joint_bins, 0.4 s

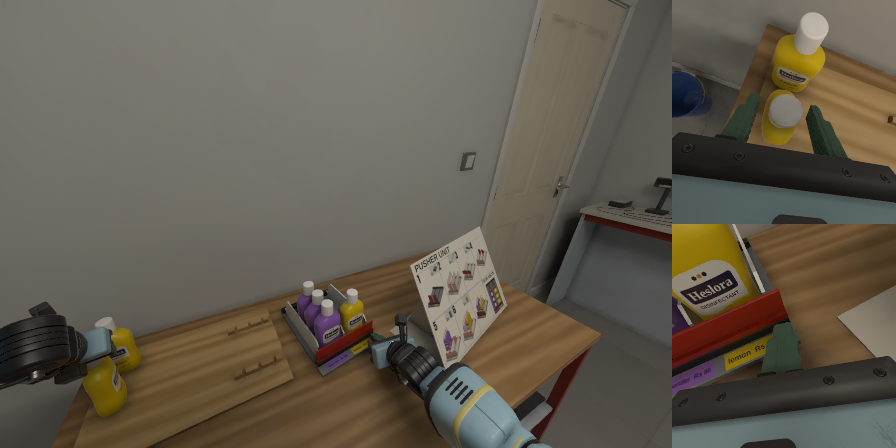R joints 77 0 -74 40 -143 13 23, 718 50 826, 73 51 -46, 57 -82 -2, 0. L joints 72 100 -73 117 -137 61 88, 394 623 948, 41 49 -77, 77 -64 -1, 56. Torso joints 458. Base. Head 15 23. Camera 170 24 1411, 89 24 -38, 26 -97 0

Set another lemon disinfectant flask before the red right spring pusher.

128 128 128 128 128 128 128 0 128 128 128 128 127 127 129 0 128 128 128 128 128 128
